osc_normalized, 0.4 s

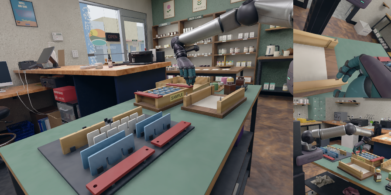R 541 -167 133, -2 -1 -100, -74 67 1, 22, tips 15 28 124, 24 66 125, 6 66 125, -10 40 66, -21 39 60. Base. Camera 178 621 291, 62 -74 -26, -78 -63 -8

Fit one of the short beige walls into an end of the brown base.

[0.092, 0.258, -0.001, 0.003, -0.001, -0.460, 0.53, 0.000, 0.000, 0.000, 0.000, 0.000, 0.000, 0.000, 0.000, 0.000, 0.000, 0.000, 0.000, 0.000, 0.000, 0.000, 0.000, 0.000, 0.000]
